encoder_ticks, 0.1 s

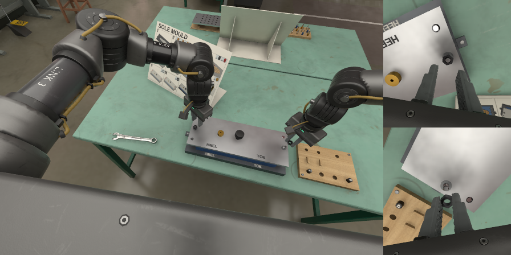R joints 95 41 -127 105 -57 -4 -160, 477 -325 914, 0 0 -100, 74 67 0, 16. L joints 87 4 -110 84 -69 -1 129, 515 49 917, 1 0 -100, 65 76 0, 28. Torso joints 833. Base. Head 9 59. Camera 118 10 1514, 52 8 -85, 15 -99 0
3133,2512,606,3247,1399,1999,228,16,3033,2096,795,2999,1261,2031,3517,28,833,0,0,2048,2149,2714

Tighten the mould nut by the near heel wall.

3127,2510,607,3249,1401,1993,233,0,3031,2098,794,3003,1263,2028,3519,28,833,0,0,2048,2148,2714
